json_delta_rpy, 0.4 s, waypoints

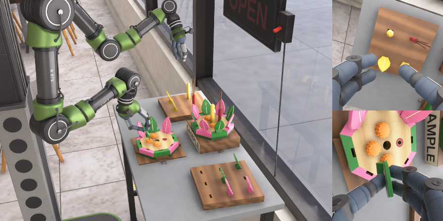R 361 -69 133, 49 2 -87, 87 -3 49, 0, tips 0 -9 145, 12 9 147, -12 8 147. L 621 294 265, 10 5 -99, 22 -98 -2, 28, tips 0 23 146, 12 -22 147, -12 -22 147. Base. Camera 159 -1406 986, 19 85 -50, 97 -24 -4

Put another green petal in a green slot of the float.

{"right": {"position": {"x": -29.8, "y": 28.4, "z": -22.7}, "rotation": {"roll": -1.7, "pitch": 3.7, "yaw": 0.9}, "thumb": {"thumb_x": 0.0, "thumb_y": 10.8, "thumb_z": -4.9}, "index": {"index_x": 0.0, "index_y": -8.2, "index_z": -3.5}, "middle": {"middle_x": 0.0, "middle_y": -8.5, "middle_z": -3.9}}, "left": {"position": {"x": 0.4, "y": 0.0, "z": -0.3}, "thumb": {"thumb_x": 0.0, "thumb_y": -0.4, "thumb_z": 0.1}, "index": {"index_x": 0.0, "index_y": -0.3, "index_z": -0.5}, "middle": {"middle_x": 0.0, "middle_y": -0.3, "middle_z": -0.5}}, "base": {"forward": 0.0, "left": 0.1, "turn_left": 0.0}}
